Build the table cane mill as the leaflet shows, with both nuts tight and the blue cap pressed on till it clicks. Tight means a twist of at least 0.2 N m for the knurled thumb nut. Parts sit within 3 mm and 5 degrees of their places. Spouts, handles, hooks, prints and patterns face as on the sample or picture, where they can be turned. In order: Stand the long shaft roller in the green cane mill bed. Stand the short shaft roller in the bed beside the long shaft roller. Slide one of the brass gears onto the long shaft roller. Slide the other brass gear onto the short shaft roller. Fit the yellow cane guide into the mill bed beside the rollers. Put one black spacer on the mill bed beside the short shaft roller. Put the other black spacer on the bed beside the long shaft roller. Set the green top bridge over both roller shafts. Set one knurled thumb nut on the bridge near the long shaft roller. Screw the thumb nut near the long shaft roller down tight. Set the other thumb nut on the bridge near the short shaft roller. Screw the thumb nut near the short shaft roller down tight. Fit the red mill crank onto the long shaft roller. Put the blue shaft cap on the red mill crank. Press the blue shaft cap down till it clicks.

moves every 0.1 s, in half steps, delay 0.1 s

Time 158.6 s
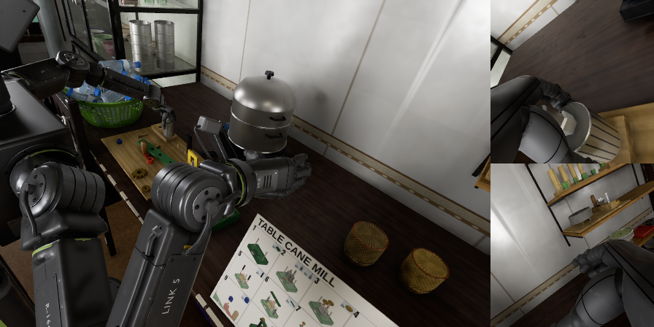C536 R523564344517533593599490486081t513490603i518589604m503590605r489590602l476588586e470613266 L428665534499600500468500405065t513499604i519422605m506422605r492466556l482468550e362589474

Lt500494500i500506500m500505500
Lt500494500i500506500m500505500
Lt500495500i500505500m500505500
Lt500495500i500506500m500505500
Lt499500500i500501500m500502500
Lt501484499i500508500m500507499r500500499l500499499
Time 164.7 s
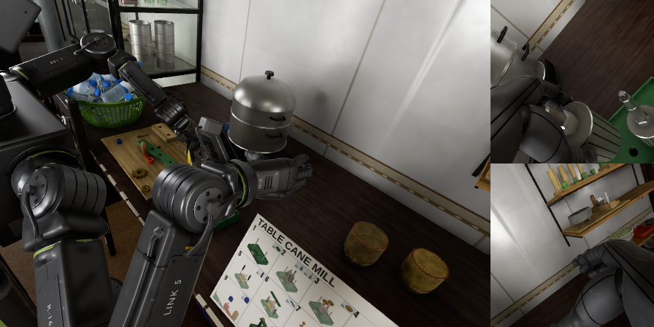C536 R523564344517533593599490486081t513490603i518589604m503590605r489590602l476588586e470613266 L481638432500600499413500451045t514488605i520431606m505431605r491465547l482465543e397568459

L496598498e520564499
L494572500e516552497
L494538500e508526497
hold
hold
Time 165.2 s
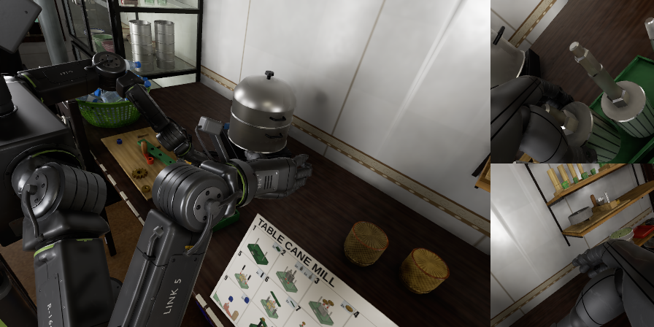C536 R523564344516533593599490486081t513490603i518589604m503590605r489590602l476588586e470613266 L481657432501600498412500452045t514488605i520431606m505431605r491465547l482465543e401581459

Lt503457482i497525494m500522493r500499500
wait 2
L498492500
L498494500
L498500498
L498504496
L500504496
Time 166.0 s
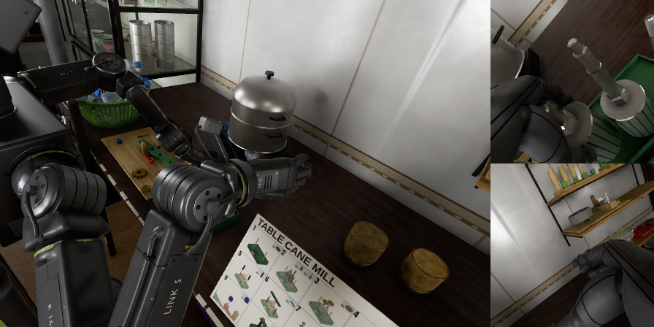C536 R523564344517533593599490486081t513490603i518589604m503590605r489590602l476588586e470613266 L481657432501600498412500452045t514488605i519431606m506431605r491464547l482465543e401581459

L500504498500500500500
L500504498
L498506498
L496506498
L496506498
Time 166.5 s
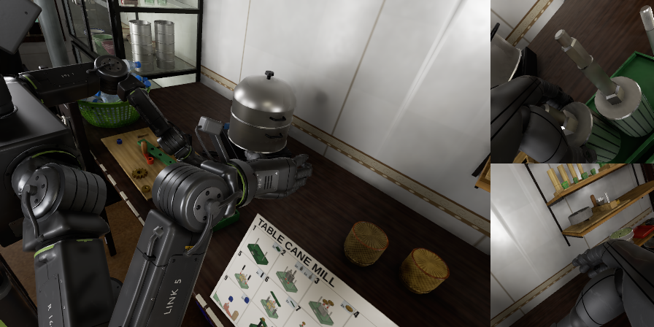C536 R523564344517533593599490486081t513490603i518589604m503590605r489590602l476588586e470613266 L481660431500600498412500452045t514488605i519431606m506431605r491464547l482465543e402584458

L498504498
L498504498
L496504500
L496504500
L496504500
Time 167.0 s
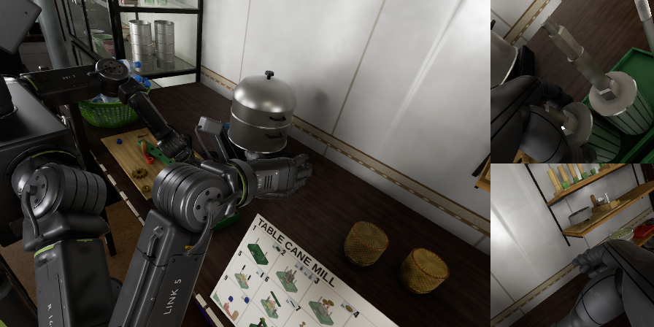C536 R523564344517533593599490486081t513490603i518589604m503590605r489590602l476588586e470613266 L481663431500600498412500452045t514488605i519431606m506431605r491464547l482465543e403586458

L498504498
hold
Le498510502
hold
L496494500t502457482
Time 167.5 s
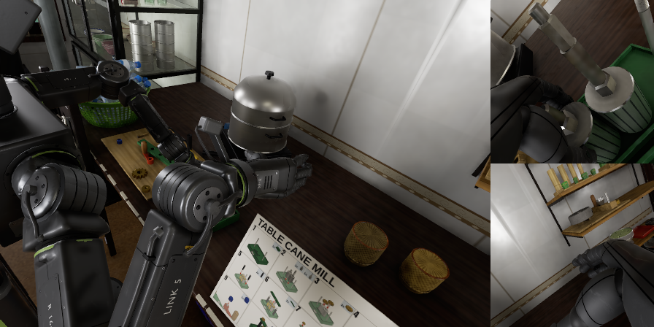C536 R523564344516533593599490486081t513490603i518589604m503590605r489590602l476588586e470613266 L482665431500600498412500452045t514488605i519431606m506431605r491464547l482465543e402588458

hold
hold
hold
L496498500t502474494i499514498m499513497
Lt500497500i500501500m500501500
L496498500t500501500i500499500m500499500
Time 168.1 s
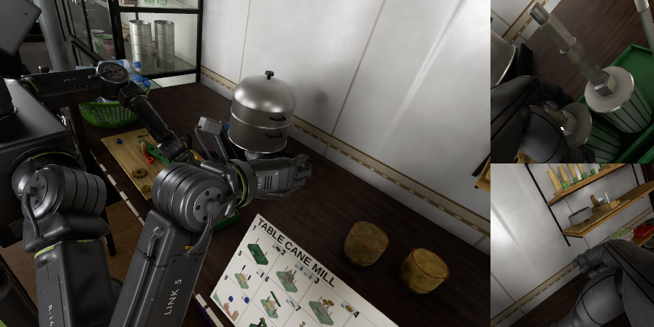C536 R523564344517533593599490486081t513490603i518589604m503590605r489590602l476588586e471613266 L481665431501600498412500452046t512489604i520431605m506431605r491464547l482465543e402588458

Lt500501500i500498500m500499500
Lt500501500i499498500m500498500
Lt500502500i499498500m500498500
Lt500508499i500493500m500493500r500501502l500501502
Lt500508500i500492500m500492500r500501503l500501503
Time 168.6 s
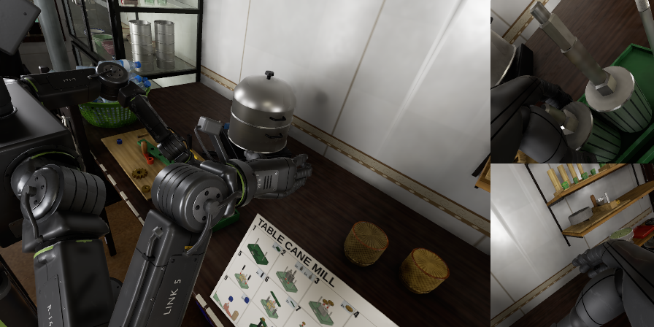C536 R523564344517533593599490486081t513490603i518589604m503590605r489590602l476588586e471613266 L481665431501600498412500452055t512494604i519426606m506426606r491464548l482466544e402588458

Lt501505500i501495500m500496500r500503504
Li501500500m500501500r500501505l501501504
Lt500499500i500503500
Lt500499500i500503500r500499503l500500503
Lr500500502
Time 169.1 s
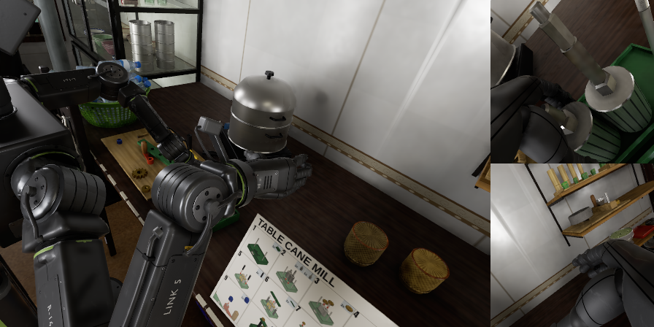C536 R523564344517533593599490486081t513490603i518589604m503590605r489590602l476588586e471613266 L481665431501600498412500452062t513498604i520424606m506424606r492466555l482467549e402588458

Ll500500501
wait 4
L496500500
L496500502
hold
hold
hold
L498478500
L496454502498498500500
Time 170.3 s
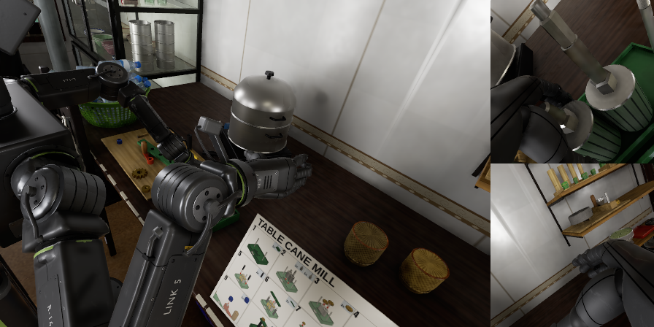C536 R523564344517533593599490486081t513490603i518589604m503590605r489590602l476588586e471613266 L481665432501600498412500452062t513498604i520424606m506424606r492466555l482467550e402588459

L487426517496494498500e479452513
L474410536494488494500e456444527
L458412561489480491500e430448539
L445426582487474487500e409464546
L436450598483468485500e397486547
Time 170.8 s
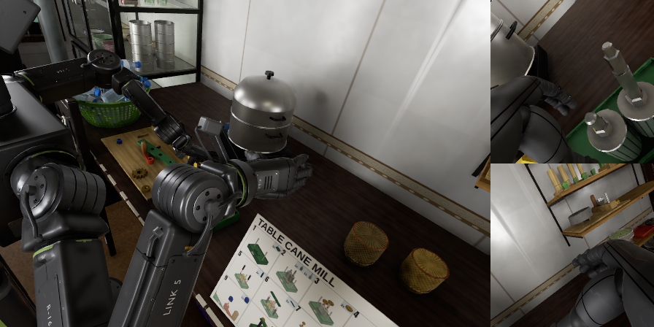C536 R523564344517533593599490486081t513490603i518589604m503590605r489590602l476588586e470613266 L477649439505600494417501444062t513498604i520424606m506424606r492466555l482467550e390578465

L433472607483466483500e391502543
L431502607481464483500e392522537
L430528603483466483500e402538528
L438554592485468485500e419546519
L447568580487472487500
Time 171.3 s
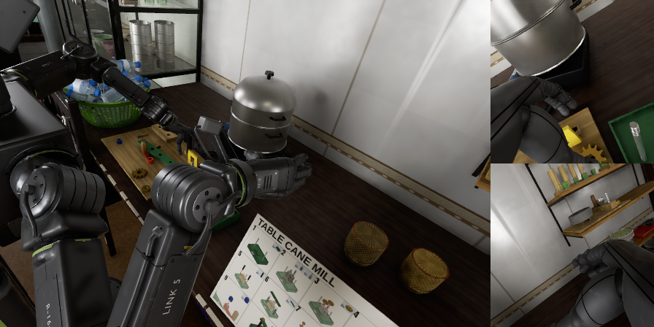C536 R523564344516533593599490486081t513490603i518589604m503590605r489590602l476588586e470613266 L463647462521596483434501425062t513498604i520424606m506424606r492466555l482467550e368583473

L469568550491482491500
L487558521
L498538504
L500518498
hold
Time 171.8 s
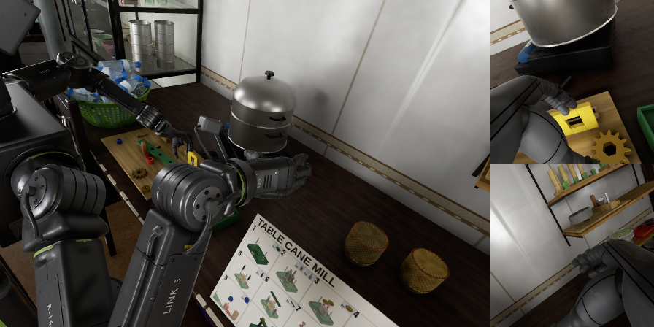C536 R523564344516533593599490486081t513490603i518589604m503590605r489590602l476588586e471613266 L459659470527594481442500419062t513498604i520424606m506424606r492466555l482467550e364591474

hold
hold
Li500499500
Lt500503500i498496500m499510497
Lt500507500i496492500m498530484
Lt500511499i494490498m499536468
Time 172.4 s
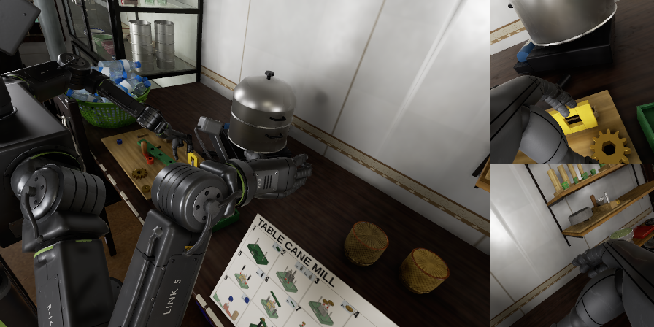C536 R523564344517533593599490486081t513490603i518589604m503590605r489590602l476588586e471613266 L459660470527594481442500419061t513501604i518419606m504438601r492466555l482467550e364591474

Lt500509499i495492498m501526465
hold
hold
Lm500501495
Lm500500496
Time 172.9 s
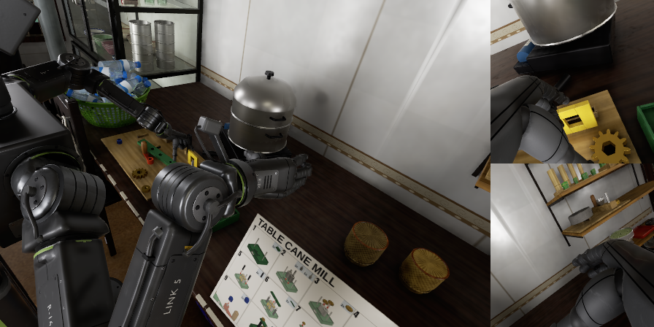C536 R523564344517533593599490486081t513490603i518589604m503590605r489590602l476588586e471613266 L459660470527594481442500419061t512510603i513411604m505464565r492466555l482467550e364591474

Lt500495501i499505501
Lt500490501i499511501
Lt500492501i500508501
Lt500495500i500506500
Lt500499500
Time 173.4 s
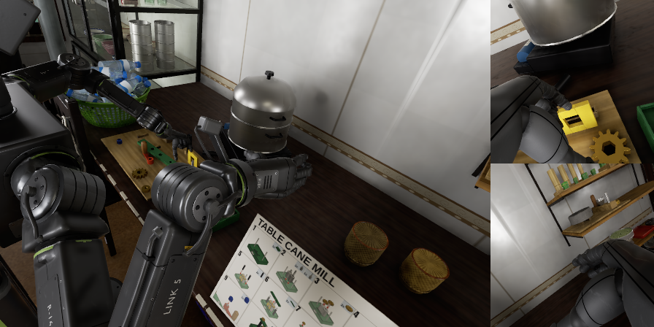C536 R523564344517533593599490486081t513490603i518589604m503590605r489590602l476588586e471613266 L459660470527594481442500419045t513501605i513422605m505464562r492466555l482467550e364591474

Lt500493501i500509501m500500499
Lt500498500i500501500m500499500
Lt500494500i500506500m500500499
Lt500501500i500497500m500500501
Lt500501500
L498508498
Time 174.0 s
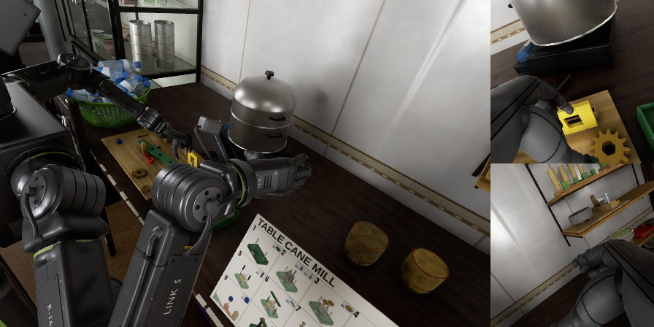C536 R523564344517533593599490486081t513490603i518589604m503590605r489590602l476588586e471613266 L459660470527594481442500419040t513497605i512425606m505463563r492466555l482467550e364591474

L500526498
L502544496
L504554496e520528495
L506558494500500502500
L506560494
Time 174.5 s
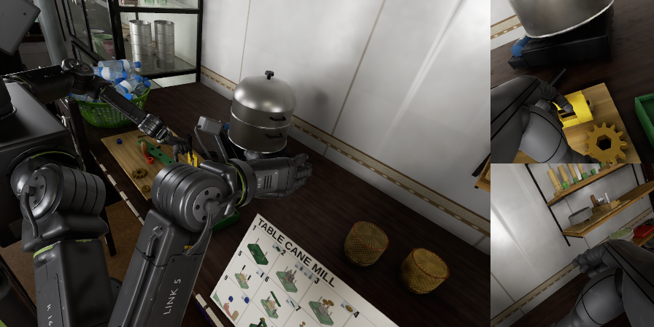C536 R523564344517533593598490486081t513490603i518589604m503590605r489590602l476588586e470613266 L460669469527594481442500419042t513498605i512424606m505463563r492466555l482467550e367596473

L506558494
L506554494
L506546494
L507538492
L506528494
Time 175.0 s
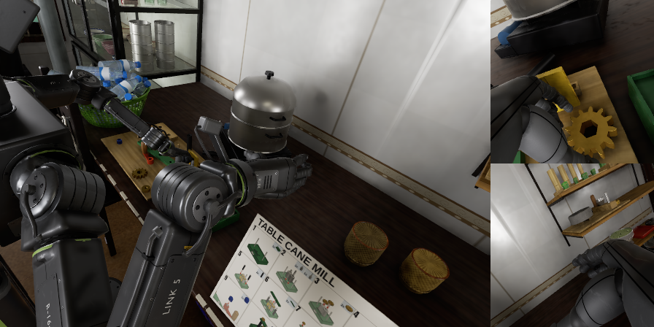C536 R523564344517533593599490486081t513490603i518589604m503590605r489590602l476588586e470613266 L461680468526595481442499419042t513498605i512424606m505463563r492466555l482467550e370603472

hold
hold
Li500501500
Lt501490500i501510500m500500498r500500499l500500499
Lt501481499i501520499m500500497r500500497l501500498
Lt501475497i502524497
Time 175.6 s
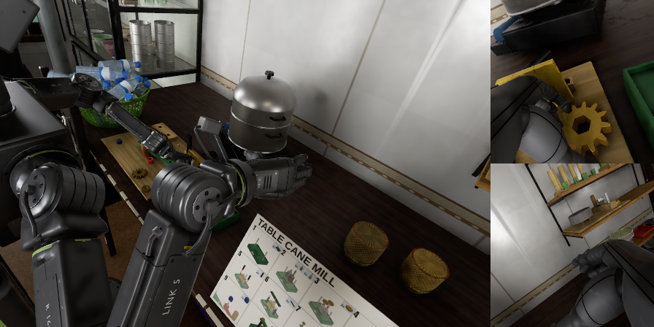C536 R523564344517533593599490486081t513490603i518589604m503590605r489590602l476588586e470613266 L462682467526595481442500419035t513494605i513428606m505463562r492466555l482467549e371605471

Lt501479497i502519497m500500497l501500498
Lt501476494i502522494r500500498l501500498
Li502523494m500500497r500500498
Lt501476493i502523493r500500498l500500498
Lm500500497r500500498l500500498
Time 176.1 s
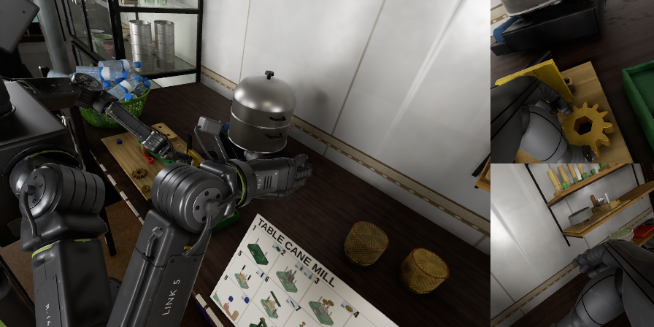C536 R523564344517533593599490486081t513490603i518589604m503590605r489590602l476588586e470613266 L462683467526595481442500419023t513485604i513436605m505463557r492466551l483467546e372605471

hold
Lm500500498r500499498l500499498
L496490500
L496470500t502476494m500499498e496476506
L500438500t503480496i502520495r500499499l500499499e493456510
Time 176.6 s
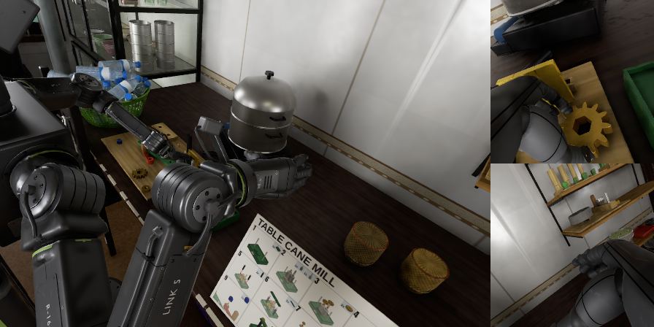C536 R523564344517533593599490486081t513490603i518589604m503590605r489590602l476588586e470613266 L462682467526595481442500418023t512485604i513436605m505463554r492466548l482466544e371605471

L504408496500502498500t503478494i502522494e491440513
L513388487500506496500t503476494i502523494e495434510
L529384478500512494500r499499499e504438506
L544388467499516490500e516444501
L557394458499520486500e528450498
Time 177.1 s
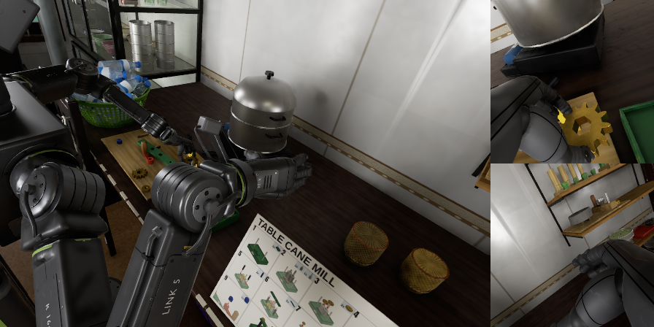C536 R523564344517533593598490486081t513490603i518589604m503590605r489590602l476588586e470613266 L467659464528594480438502422023t513485604i512436605m505462553r491464547l482465543e371591473

L563400452499524486500
L565404448497526486500
L564408442499528488500
L562412434499530490500e545454483
L555418422502534496500e553446477
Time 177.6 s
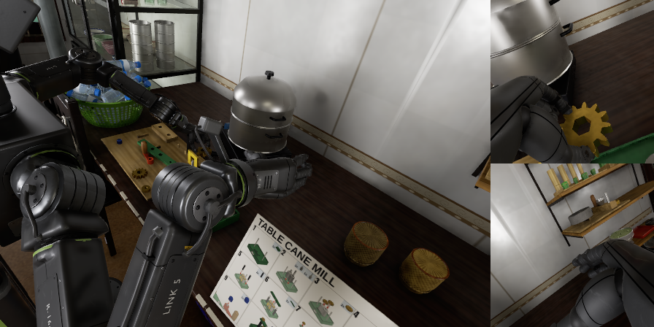C536 R523564344517533593599490486081t513490603i518589604m503590605r489590602l476588586e470613266 L480640453532591474425507434023t513485604i512436605m505462553r491464547l482465543e377583471

L545430413502538502500e552442473
L532442406505540508500
L520454403505540512500
L512472405507538514500
L508492411507536516500
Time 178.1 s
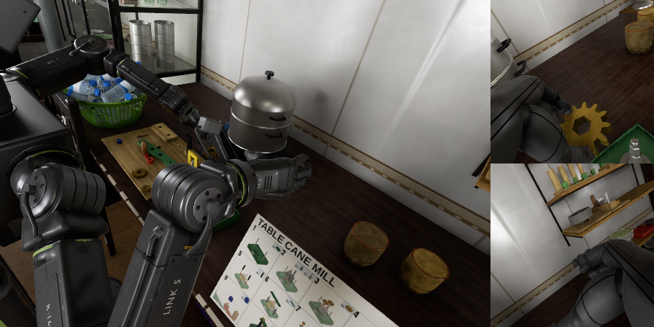C536 R523564344517533593599490486081t513490603i518589604m503590605r489590602l476588586e470613266 L489626431517593468408504461023t513485604i512436605m505462553r491464547l482465543e391570464

L506514430505528512500
L501532460503516508500
L497536484e518514493
L496522498
hold
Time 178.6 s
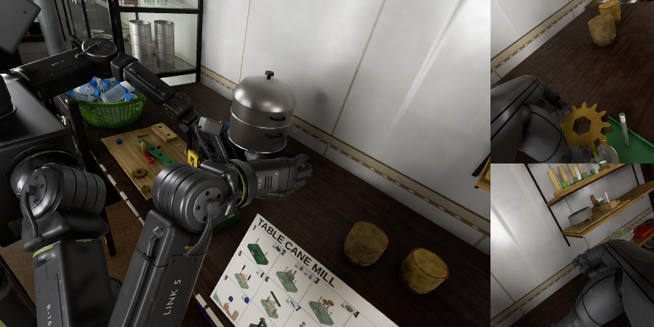C536 R523564344517533593599490486081t513490603i518589604m503590605r489590602l476588586e470613266 L489632422507595469404499473023t513485604i512436605m505462553r491464547l482465543e396571461

hold
hold
L498502500502502498500
L498504500502504498500
L496506500504506498500
L496508500504504498500
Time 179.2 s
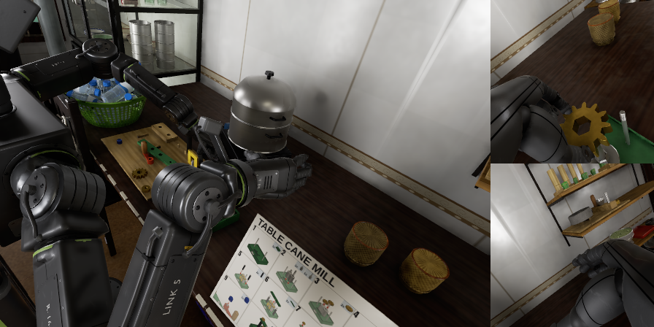C536 R523564344517533593599490486081t513490603i518589604m503590605r489590602l476588586e470613266 L489633422508595470403500475023t513485604i512436605m505462553r491464547l482465543e397572461

L496516500
L496524500502502500500
L498530500
L498534500
L498536498
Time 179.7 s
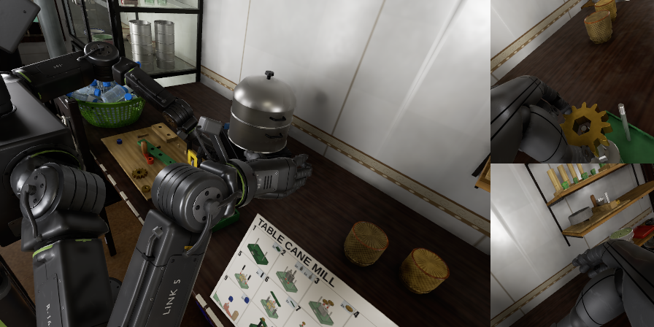C536 R523564344517533593599490486081t513490603i518589604m503590605r489590602l476588586e470613266 L489638422508596472403501477023t513485604i512436605m505462553r491464547l482465543e398576461

L496534498
L496534498e508518497
L496534500e508520497
L496534500e508522497
L496536500e508526497
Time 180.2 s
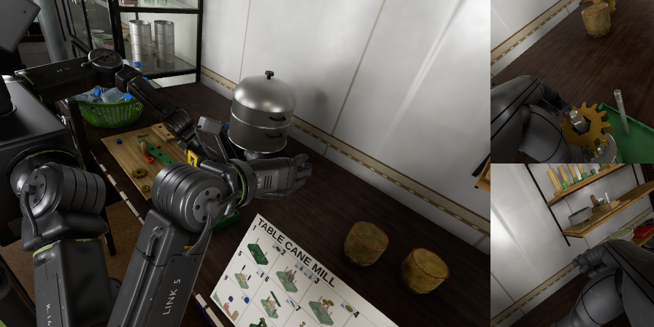C536 R523564344517533593599490486081t513490603i518589604m503590605r489590602l476588586e470613266 L489646422508596472403501477023t513485604i512436605m505462553r491464547l482465543e399580461

L498534500e506522498
L498530500e506522498
L496518498e504512498
L496508498
hold
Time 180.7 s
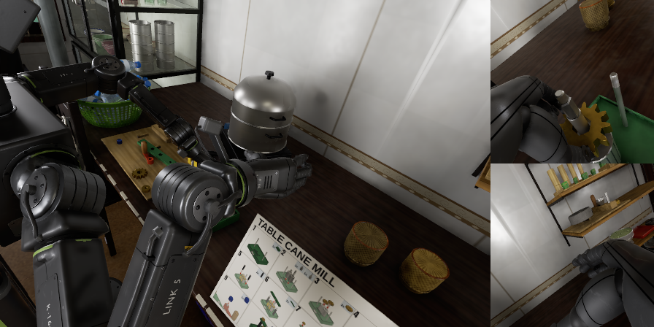C536 R523564344517533593599490486081t513490603i518589604m503590605r489590602l476588586e470613266 L489653422508596472403501477023t513485604i512436605m505462553r491464547l482465543e400584460

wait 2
L498498500
L498504500
L496508502502498498500
L496510502
L496510500
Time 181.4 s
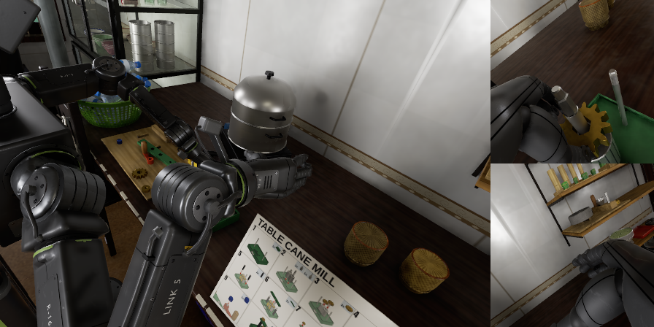C536 R523564344517533593599490486081t513490603i518589604m503590605r489590602l476588586e470613266 L489655422508596472403501476023t513485604i512436605m505462553r491464547l482465543e400586460

L498510498
L498510500
L498510500
L496510500
L496508500
